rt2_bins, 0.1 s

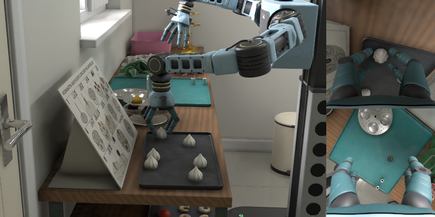R 461 -313 221, 28 20 -94, 57 -82 0, 112, tips 18 -66 131, 19 66 131, -19 66 132, -19 -66 131. L 480 326 36, -1 0 -100, -96 -26 1, 33, tips 19 25 131, 19 -25 131, -19 -25 131, -19 25 131. Base. Camera 400 1782 564, 5 -95 -30, -100 -5 1

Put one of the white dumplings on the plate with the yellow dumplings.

0 128 128 128 128 128 128 1 128 128 128 128 128 128 128 128 128 128 128 128 128 128 128 128 128 128 181 128 128 128 128 128 128 128 128 128 128 128 128 128 128 128
